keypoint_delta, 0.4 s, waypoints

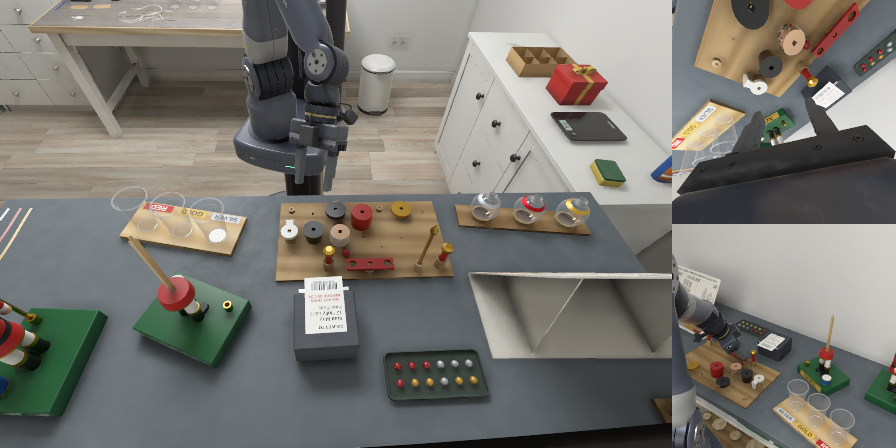R -32 491 486, -11 84 -53, 85 -20 -48, 60. Base. Camera 667, 3 79 61, 100 -3 0

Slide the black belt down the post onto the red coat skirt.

R549555554482475467499499499
